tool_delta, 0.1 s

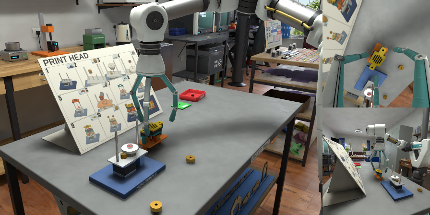R -29 330 777, 0 100 0, 80 0 -60, 99, tips 0 -34 199, 58 33 199, -58 33 200. Base. Camera 415, 0 34 94, 100 0 0

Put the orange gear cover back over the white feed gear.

R500500525500500500501t500500500i500500500m500500500 B500500500
